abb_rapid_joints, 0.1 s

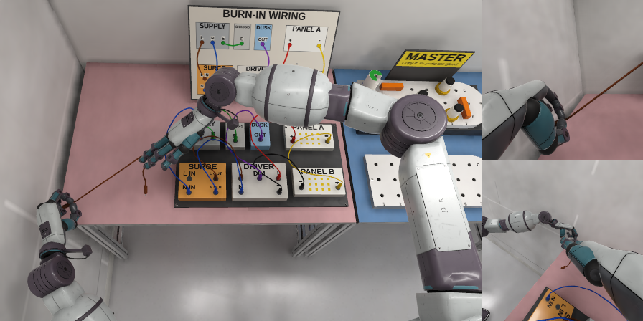R joints 105 18 -102 79 129 -58 -34, 655 149 244, -28 -2 -96, 4 100 -3, 35, tips 72 128 91, 38 177 120, 6 190 126. L joints 10 22 26 104 48 -45 3, 666 524 96, 59 -28 -75, -79 -39 -48, 0, tips 26 -49 134, 29 -67 137, 9 -56 78. Torso joints 552. Base. Camera 216 198 1201, 38 -18 -91, -28 -96 7
T_ROB_R: MoveAbsJ [104.8,17.8,-101.7,78.7,129.0,-57.7,-34.0], vmax, fine, tool0;
T_ROB_R: g_MoveTo 35.0;
T_ROB_R: Set_thumb [71.9,128.1,91.5];
T_ROB_R: Set_index [37.6,177.2,119.7];
T_ROB_R: Set_middle [6.4,189.8,126.1];
T_ROB_L: MoveAbsJ [10.4,22.2,26.4,104.0,47.5,-44.9,3.3], vmax, fine, tool0;
T_ROB_L: g_MoveTo 0.0;
T_ROB_L: Set_thumb [26.1,-48.9,133.9];
T_ROB_L: Set_index [29.5,-66.8,136.6];
T_ROB_L: Set_middle [9.1,-55.6,78.2];
Set_torso [551.8];
Set_base [0.0,0.0,0.0];

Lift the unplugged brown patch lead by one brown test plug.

T_ROB_R: MoveAbsJ [104.0,19.9,-100.5,80.5,129.1,-54.8,-34.3], vmax, fine, tool0;
T_ROB_R: g_MoveTo 34.6;
T_ROB_R: Set_thumb [72.0,128.1,91.5];
T_ROB_R: Set_index [37.5,177.2,119.7];
T_ROB_R: Set_middle [4.9,189.0,126.6];
T_ROB_L: MoveAbsJ [10.3,22.4,26.6,103.4,48.1,-44.5,2.8], vmax, fine, tool0;
T_ROB_L: g_MoveTo 0.5;
T_ROB_L: Set_thumb [26.5,-64.5,125.3];
T_ROB_L: Set_index [30.3,-51.5,127.0];
T_ROB_L: Set_middle [9.1,-55.6,78.1];
Set_base [0.1,-0.1,0.0];
